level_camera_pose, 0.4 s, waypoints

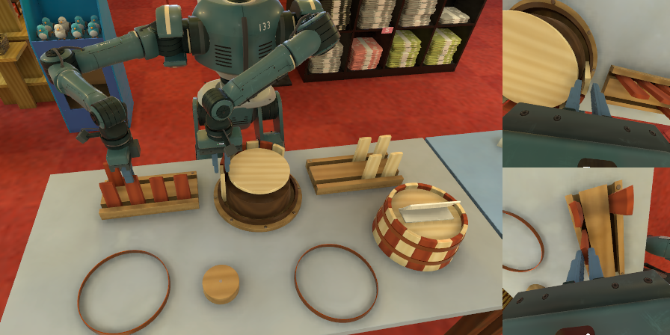R -319 691 663, 0 100 0, -16 0 99, 10. L -73 690 699, 0 100 0, -99 0 -16, 19. Base. Camera 830, 1 70 71, 100 -1 0
R420673416500600500484500599010 L482672425500600500401500484019 B500500500

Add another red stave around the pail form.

R422645416501600500476500597000 L492667426500600500404500471019
